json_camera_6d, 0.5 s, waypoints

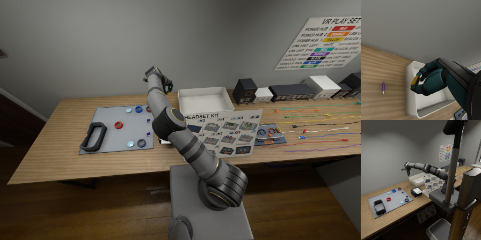R -81 -184 801, 0 58 82, 54 -69 49, 21, tips 14 22 105, 18 58 105, 4 54 105. Base. Head -5 55. Camera 1540, 0 -57 -82
{"arm": {"position": [-0.081, -0.184, 0.801], "rotation": [-0.845, -0.438, 0.307, 0.535, -0.690, 0.487], "gripper": 0.021, "thumb": [0.014, 0.022, 0.105], "index": [0.018, 0.058, 0.105], "middle": [0.004, 0.054, 0.105]}, "base": [0.000, 0.000, 0.000], "head": [-0.089, 0.960]}

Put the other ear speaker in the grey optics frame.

{"arm": {"position": [0.086, -0.263, 0.805], "rotation": [-0.923, -0.316, 0.221, 0.386, -0.757, 0.528], "gripper": 0.006, "thumb": [0.015, 0.033, 0.102], "index": [0.017, 0.047, 0.103], "middle": [0.004, 0.052, 0.104]}, "base": [0.000, 0.000, 0.000], "head": [-0.089, 0.960]}
